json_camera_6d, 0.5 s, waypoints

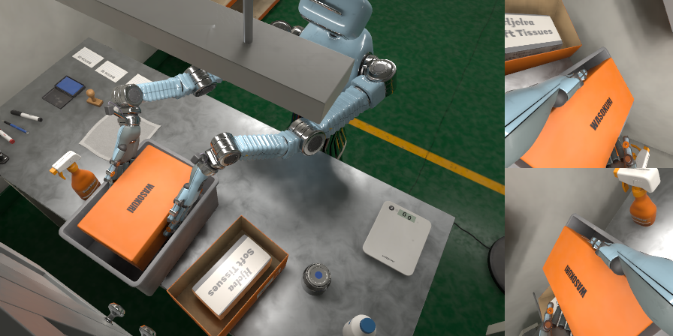R -340 32 1098, 67 69 -27, -56 71 43, 54, tips 57 140 61, 29 205 87, 5 218 92, -20 206 88, -45 175 76. L -268 73 1074, -96 -18 24, 11 -95 -28, 54, tips 57 -140 61, 29 -204 87, 5 -218 91, -20 -206 88, -45 -175 77. Camera 1188, 1 -52 -86
{"right": {"position": [-0.340, 0.032, 1.098], "rotation": [-0.488, 0.138, -0.862, -0.557, 0.711, 0.430], "gripper": 0.054, "thumb": [0.057, 0.140, 0.061], "index": [0.029, 0.205, 0.087], "middle": [0.005, 0.218, 0.092], "ring": [-0.020, 0.206, 0.088], "little": [-0.045, 0.175, 0.076]}, "left": {"position": [-0.268, 0.073, 1.074], "rotation": [-0.276, 0.246, -0.929, 0.108, -0.953, -0.284], "gripper": 0.054, "thumb": [0.057, -0.140, 0.061], "index": [0.029, -0.204, 0.087], "middle": [0.005, -0.218, 0.091], "ring": [-0.020, -0.206, 0.088], "little": [-0.045, -0.175, 0.077]}}

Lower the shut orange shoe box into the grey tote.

{"right": {"position": [-0.336, 0.031, 1.093], "rotation": [-0.495, 0.125, -0.860, -0.539, 0.732, 0.417], "gripper": 0.054, "thumb": [0.057, 0.141, 0.061], "index": [0.029, 0.203, 0.088], "middle": [0.005, 0.218, 0.092], "ring": [-0.019, 0.204, 0.092], "little": [-0.045, 0.173, 0.080]}, "left": {"position": [-0.271, 0.067, 1.072], "rotation": [-0.267, 0.245, -0.932, 0.134, -0.948, -0.288], "gripper": 0.054, "thumb": [0.056, -0.141, 0.061], "index": [0.030, -0.205, 0.086], "middle": [0.004, -0.217, 0.092], "ring": [-0.020, -0.202, 0.094], "little": [-0.045, -0.174, 0.078]}}
